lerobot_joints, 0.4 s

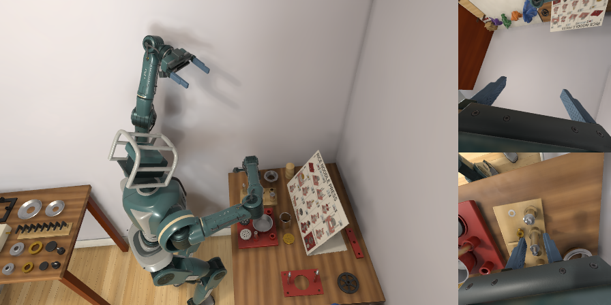R joints 90 14 -102 75 -87 78 -89, 516 -38 846, 0 0 -100, 51 86 0, 34. L joints 165 -13 128 24 113 106 155, 346 19 1596, 33 -86 -39, 91 40 -10, 110. Torso joints 342. Base. Camera -5 -880 2212, 30 61 -73, 84 -53 -10
{"right_j1.pos": 90.1, "right_j2.pos": 14.1, "right_j3.pos": -102.1, "right_j4.pos": 75.5, "right_j5.pos": -87.0, "right_j6.pos": 78.3, "right_j7.pos": -88.6, "right_grip.pos": 31, "left_j1.pos": 165.3, "left_j2.pos": -12.5, "left_j3.pos": 128.1, "left_j4.pos": 24.5, "left_j5.pos": 112.8, "left_j6.pos": 105.9, "left_j7.pos": 154.8, "left_grip.pos": 100, "t1.pos": 342.0, "forward.pos": 0.0, "left.pos": 0.0, "turn_left.pos": 0.0}

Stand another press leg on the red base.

{"right_j1.pos": 89.9, "right_j2.pos": 14.1, "right_j3.pos": -102.2, "right_j4.pos": 75.4, "right_j5.pos": -87.2, "right_j6.pos": 78.1, "right_j7.pos": -88.6, "right_grip.pos": 0, "left_j1.pos": 165.3, "left_j2.pos": -12.5, "left_j3.pos": 128.1, "left_j4.pos": 24.5, "left_j5.pos": 112.8, "left_j6.pos": 105.9, "left_j7.pos": 154.8, "left_grip.pos": 100, "t1.pos": 342.0, "forward.pos": 0.0, "left.pos": 0.0, "turn_left.pos": 0.0}
